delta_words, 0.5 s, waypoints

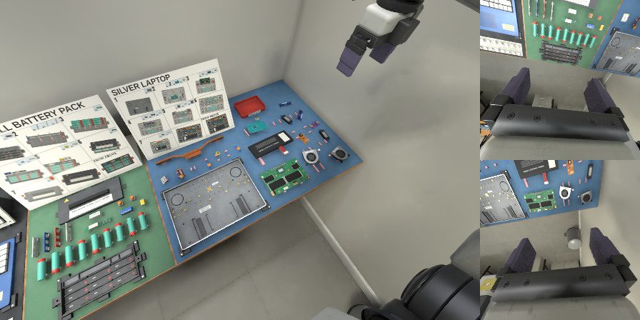R 280 249 404, 0 100 0, 88 0 47, 94. L -520 281 55, 0 100 0, 88 0 47, 94. Base. Head -28 60. Camera 697, 0 87 50, 100 0 0

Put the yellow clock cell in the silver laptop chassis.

R left 75 down 37 near 41 tipaway 2 ccw 23 tipright 17 L right 0
